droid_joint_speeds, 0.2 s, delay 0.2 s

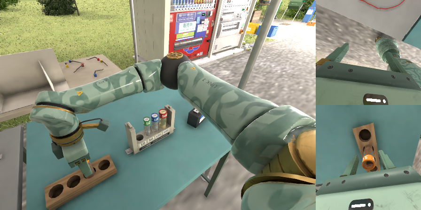R joints 104 23 -99 97 -119 98 -37, 496 -68 88, 0 1 -100, -99 15 0, 60. L joints 31 134 -14 112 164 -102 38, 338 460 323, 0 0 -100, 0 -100 0, 110. Torso joints 251. Base. Head -44 38. Camera 166 -59 499, 57 -55 -61, -69 -72 0

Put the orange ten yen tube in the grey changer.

[0.00, 0.00, 0.00, 0.00, 0.01, 0.00, -0.01, 0.76, 0.00, 0.00, 0.00, 0.00, 0.00, 0.00, 0.00, 0.00, 0.000, 0.000, 0.000, 0.00, 0.00, 0.00]
